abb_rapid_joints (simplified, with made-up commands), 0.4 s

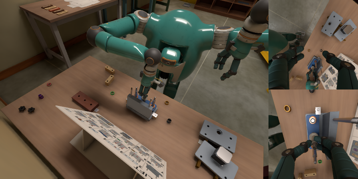R joints 94 48 -70 113 -87 91 -81, 391 -66 131, 0 0 -100, 97 -24 0, 5, tips 0 -11 144, 12 10 146, -12 12 146. L joints 111 83 -59 121 -55 105 83, 320 224 332, -1 0 -100, 98 21 -1, 50, tips 0 34 146, 12 -33 147, -12 -33 146. Torso joints 472. Base. Camera 851 4 682, -63 -19 -75, -34 94 6
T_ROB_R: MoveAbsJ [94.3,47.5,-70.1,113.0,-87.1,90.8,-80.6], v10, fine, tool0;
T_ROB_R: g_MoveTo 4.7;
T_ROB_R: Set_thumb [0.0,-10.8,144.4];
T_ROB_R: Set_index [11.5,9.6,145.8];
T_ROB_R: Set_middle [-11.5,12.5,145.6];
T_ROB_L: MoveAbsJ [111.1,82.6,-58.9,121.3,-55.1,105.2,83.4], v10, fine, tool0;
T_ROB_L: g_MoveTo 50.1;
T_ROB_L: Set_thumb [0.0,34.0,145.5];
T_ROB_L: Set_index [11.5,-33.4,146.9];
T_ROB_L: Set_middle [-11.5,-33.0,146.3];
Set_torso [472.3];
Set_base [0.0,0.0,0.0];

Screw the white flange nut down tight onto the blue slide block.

T_ROB_R: MoveAbsJ [94.3,47.1,-70.7,112.6,-87.4,90.5,-29.7], v10, fine, tool0;
T_ROB_R: g_MoveTo 0.0;
T_ROB_R: Set_thumb [0.0,1.7,138.4];
T_ROB_R: Set_index [11.5,1.8,142.2];
T_ROB_R: Set_middle [-11.5,2.7,141.9];
T_ROB_L: MoveAbsJ [111.2,82.6,-58.8,121.3,-55.0,105.3,83.4], v10, fine, tool0;
T_ROB_L: g_MoveTo 49.6;
T_ROB_L: Set_thumb [0.0,33.3,145.2];
T_ROB_L: Set_index [11.5,-33.3,147.0];
T_ROB_L: Set_middle [-11.5,-32.3,146.5];
Set_base [0.2,-0.1,0.0];
